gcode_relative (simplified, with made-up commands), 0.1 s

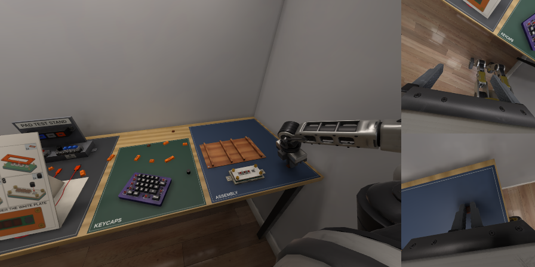R 285 -597 841, -12 -42 -90, -96 27 0, 11. L 297 313 1080, 0 0 -100, 0 -100 0, 110. Base. Head -29 36. Camera 117 -42 1301, 71 -39 -58, -48 -88 0

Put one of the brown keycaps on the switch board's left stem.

T1 G91 G1 X-0.1 Y0.4 Z1.4 A0.0 B0.0 C0.0 S9.6
